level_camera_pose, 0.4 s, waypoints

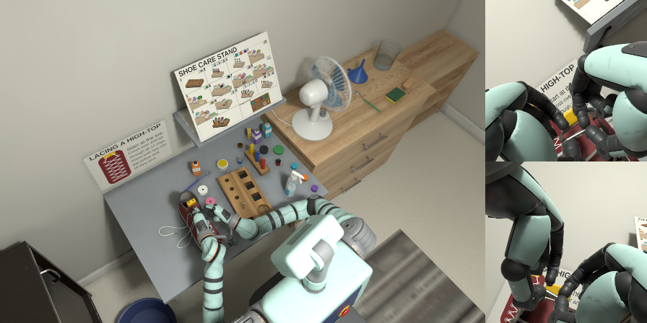R -122 1334 635, -90 41 18, -28 -83 48, 0, tips 15 32 91, 16 43 92, 6 37 55. L -135 1332 623, -20 75 63, 47 64 -61, 6, tips 14 -26 90, 15 -53 92, 5 -36 62. Base. Camera 1505, 2 83 55, 100 -3 0
R469833409410541518472417548000t500500500i500500500m500500500 L466833406480575563547564439006t500500500i500500500m500500500 B500500500

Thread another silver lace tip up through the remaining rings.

Rt500505498i501495497m500500501 L466833406480575563547564439000t501496500i500507500
